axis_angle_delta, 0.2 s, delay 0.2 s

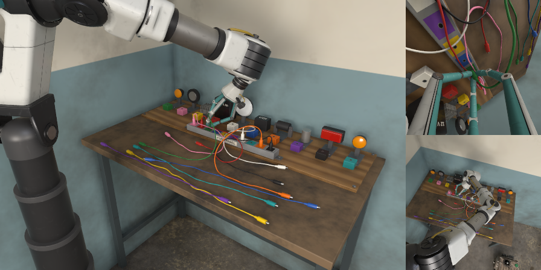R 570 -374 63, 7 54 -84, -5 84 53, 7, tips 0 -10 198, 10 6 199, -8 4 198. Base. Camera -589 -516 608, 88 13 -46, 14 -99 -1

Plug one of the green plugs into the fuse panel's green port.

position: 0.0 0.1 -0.5; rotation: 0.34 0.92 0.19 0.1; gripper: 2.3; thumb: 0.0 2.1 -0.9; index: -3.0 -1.8 -1.6; middle: 2.8 -1.6 -1.5
base: 0.0 0.0 0.0
